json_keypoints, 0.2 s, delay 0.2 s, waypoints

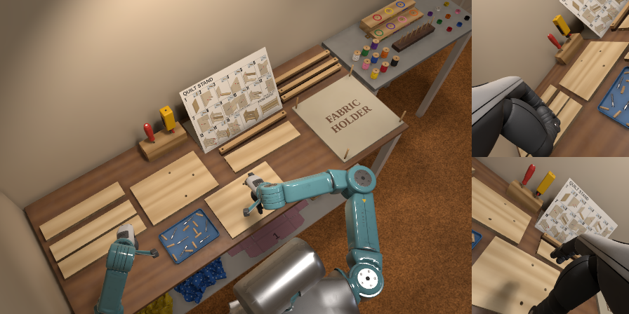R 486 -74 1043, 0 0 -100, 100 0 0, 96, tips 15 -12 123, 21 106 124, 4 106 125. L 443 355 1083, 0 0 -100, -100 0 0, 0, tips 24 -46 82, 17 -51 125, 6 -44 75. Base. Camera -104 177 2397, 48 -16 -86, -34 -94 -2
{"right": {"points": [486.6, -73.6, 1163.1, 428.5, -73.6, 1043.1, 544.5, -73.6, 1043.0], "thumb": [15.0, -12.0, 123.1], "index": [21.2, 105.6, 124.3], "middle": [4.0, 106.3, 125.3]}, "left": {"points": [442.8, 354.7, 1203.2, 432.8, 354.7, 1083.2, 452.8, 354.7, 1083.2], "thumb": [24.1, -45.8, 82.4], "index": [16.9, -50.7, 125.5], "middle": [5.9, -43.7, 75.1]}, "base": [0.0, 0.0, 0.000]}

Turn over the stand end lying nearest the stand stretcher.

{"right": {"thumb": [33.0, -3.0, 125.1], "index": [22.2, 112.6, 121.3], "middle": [4.0, 109.3, 125.3]}, "left": {"thumb": [22.1, -43.8, 81.5], "index": [17.1, -48.3, 124.9], "middle": [5.8, -43.4, 73.9]}, "base": [0.2, -0.2, 0.000]}
